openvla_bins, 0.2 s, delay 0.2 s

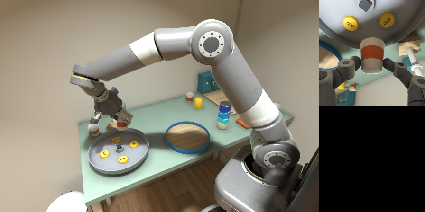R -171 60 796, 24 56 80, -87 -24 43, 39, tips 0 -32 176, 30 117 163, 0 30 178, -30 115 164. Base. Camera 614, -5 -85 -52

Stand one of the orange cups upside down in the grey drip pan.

126 145 138 130 127 124 40 128 128 128 128 128 128 128 128 128 128 128 128 128 128 128
